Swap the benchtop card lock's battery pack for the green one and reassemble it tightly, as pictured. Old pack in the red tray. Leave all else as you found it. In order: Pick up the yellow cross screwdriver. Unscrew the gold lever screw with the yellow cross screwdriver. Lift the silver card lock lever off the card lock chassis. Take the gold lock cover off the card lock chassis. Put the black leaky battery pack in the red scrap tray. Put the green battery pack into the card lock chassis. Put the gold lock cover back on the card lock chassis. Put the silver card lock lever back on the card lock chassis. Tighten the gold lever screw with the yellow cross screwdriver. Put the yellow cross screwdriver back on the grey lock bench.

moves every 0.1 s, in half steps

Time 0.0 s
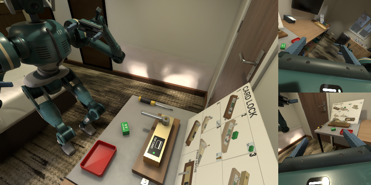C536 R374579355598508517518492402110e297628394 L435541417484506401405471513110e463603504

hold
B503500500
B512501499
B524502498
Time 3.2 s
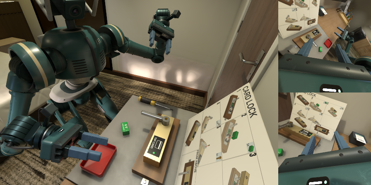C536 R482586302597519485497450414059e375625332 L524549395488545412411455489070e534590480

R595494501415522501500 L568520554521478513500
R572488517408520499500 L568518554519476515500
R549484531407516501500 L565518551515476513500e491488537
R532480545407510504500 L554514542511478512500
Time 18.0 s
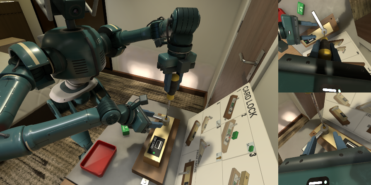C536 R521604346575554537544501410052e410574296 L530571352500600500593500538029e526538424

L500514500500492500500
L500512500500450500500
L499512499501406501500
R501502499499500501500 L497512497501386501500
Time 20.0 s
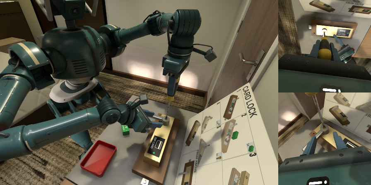C536 R521604346575555537544500410052e411574296 L530572350501600500456500410029e523531424

L501510501500382503500
L501508501500380503500
L500508503501380501500e496484507
L499508501501380501500
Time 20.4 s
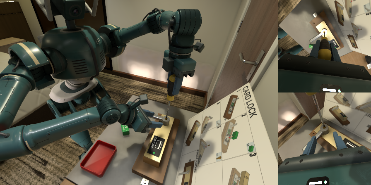C536 R521604346575555537544500410052e411574296 L531572351500600500530500405029e522528425

L499508501500378500500
L497508500500380500500
L497506500500388500500
L499498499500430500500
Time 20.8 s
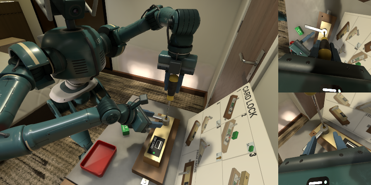C536 R521604346575555537544500410052e411574296 L530572352500600500596500472029e521525426

L500488500499482501500
L501486499499542501500
L503492497499588499500
L503500497499610499500
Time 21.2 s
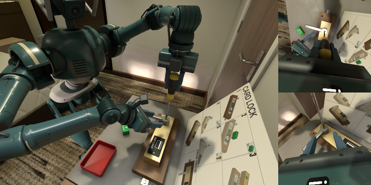C536 R521604346575555537544500410052e411574296 L530570351500600500587500451029e521525426

L503500497500614500500
L503498497500616500500
L500500497499616499500
L499500496499616499500
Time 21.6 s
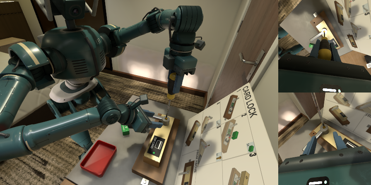C536 R521604346575555537544500410052e411574296 L531570351500600500520500402029e522528425

L499500496499614499500
L497500497500616500500
L497500497500616500500
L497500497499616499500
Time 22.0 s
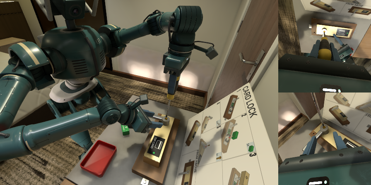C536 R521604346575555537544500410052e411574296 L530570350500600500440500420029e523531423

L496500498499616499500
L496500501500614500500
L497500500500614500500
L497500500499616501500e501502501
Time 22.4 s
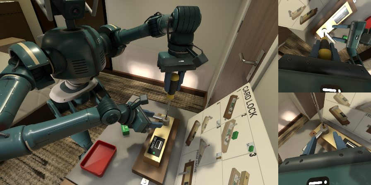C536 R521604346575555537544500410052e411574296 L530570350500600500402500483029e524533423

L496500501499616501500
L497500503499616499500
L497500503499614499500
L498500504500614500500
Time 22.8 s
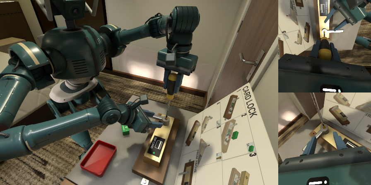C536 R521604346575555537544500410052e411574296 L529570350500600500423500563029e524534423

L498500504500616500500
L501500504500616500500
L501498504500608500500
L501500501500568500500
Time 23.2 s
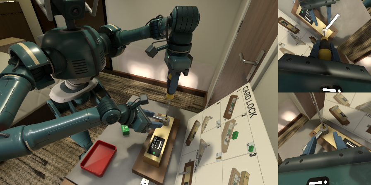C536 R521604346575555537544500410052e411574296 L529570351500600500496500600029e525536424

L500500500500526500500
hold
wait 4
L497500500
hold
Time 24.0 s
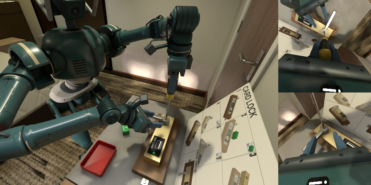C536 R521604346575555537544500410052e411574296 L529570351500600500517500599029e525536423

hold
hold
L503512500
L503522500500494500500
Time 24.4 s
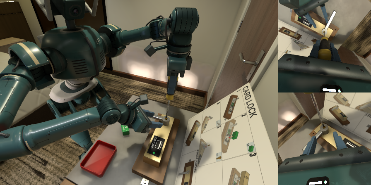C536 R521604346575555537544500410052e411574296 L529571351500600500517500599029e526536424

L503516497500454500500
L502510496500410500500
L502510496501388501500
L502510496501384501500
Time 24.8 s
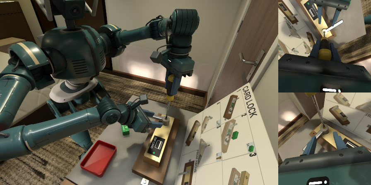C536 R521604346575555537544500410052e411574296 L529571350500600500454500589029e525536424

L503510497501382501500
L503510497503382500500
L503510497503384500500e496490501
L503510497503384500500e494488503
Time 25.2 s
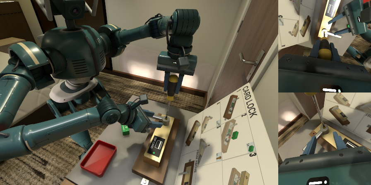C536 R521604346575555537544500410052e411574296 L529571350500600500403500523029e525534423

L504510499501382501500
L504510499501382501500
L504510499501382501500
L503510500501382501500
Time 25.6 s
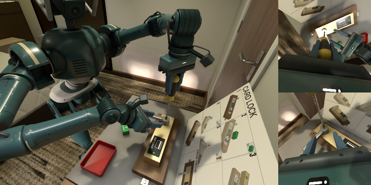C536 R521604346575555537544500410052e411574296 L530571350500600500419500442029e524532424

L503510500501382501500
L503510500501384501500
L501510501501384501500
L501510501501382501500
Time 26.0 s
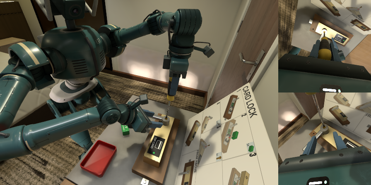C536 R521604346575555537544500410052e411574296 L531571351500600500491500400029e523530424

L500510503501382501500
L500510503501382501500
L499510501501382501500
L499510501501382501500e494484506
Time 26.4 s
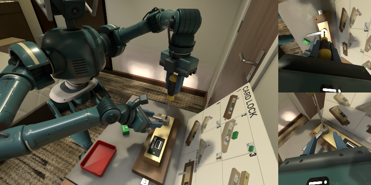C536 R521604346575555537544500410052e411574296 L531571351500600500570500428029e523528425

L497510500500382500500
L497508500500392500500
L499498499500432500500
L501490499500482500500
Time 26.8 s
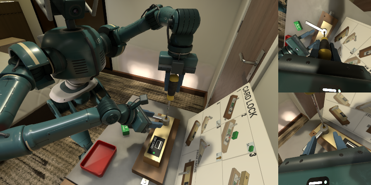C536 R521604346575555537544500410052e411574296 L530571352500600500598500481029e521524426

L503488497499542501500
L501492499499590499500
L503498497499612499500
L503498497500614500500
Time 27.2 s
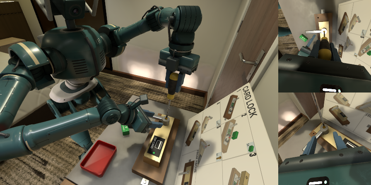C536 R521604346575555537544500410052e411574296 L531570351500600500567500426029e522526425

L500500497500614500500
L500502497499614499500
L500500497499616499500
L500500497499616499500
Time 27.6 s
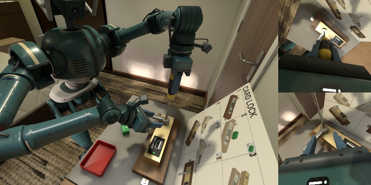C536 R521604346575555537544500410052e411574296 L531570350500600500489500401029e523529424

L497500497499616499500
L497500497500616500500
L497500497500614500500
L497500497500616500500
